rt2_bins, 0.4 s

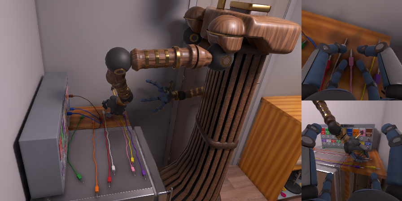R 318 -182 155, 88 45 17, 44 -59 -68, 195, tips 0 -110 179, 109 0 179, 0 109 179, -109 0 179. L 593 -147 44, 37 -61 -70, -34 -79 51, 46, tips 0 33 178, 32 0 179, 0 -32 179, -33 0 178. Base. Camera 486 1170 810, -11 -88 -45, -99 7 10

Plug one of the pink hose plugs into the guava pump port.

0 128 128 128 128 128 128 0 128 128 128 128 128 128 128 128 128 128 128 128 128 129 116 128 128 128 211 128 124 128 124 128 128 128 132 128 132 128 128 128 128 128
